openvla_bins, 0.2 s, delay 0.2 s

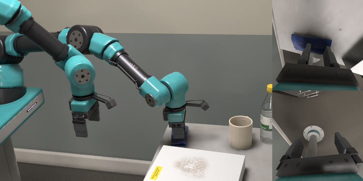R -156 112 1471, 8 90 43, -29 43 -85, 94. L 156 148 1641, 16 86 49, -17 51 -84, 40. Camera 1643, -8 -90 -43

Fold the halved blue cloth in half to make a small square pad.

128 128 128 128 128 128 255 128 132 124 134 131 124 94
